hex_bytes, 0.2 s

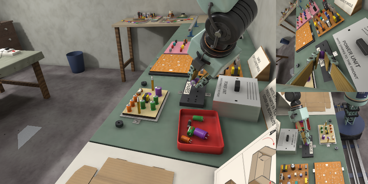R 198 348 704, -2 76 65, 58 54 -61, 23. Camera 417, -4 48 88, 100 9 0

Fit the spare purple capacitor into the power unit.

8517D383484684ABA7ECC
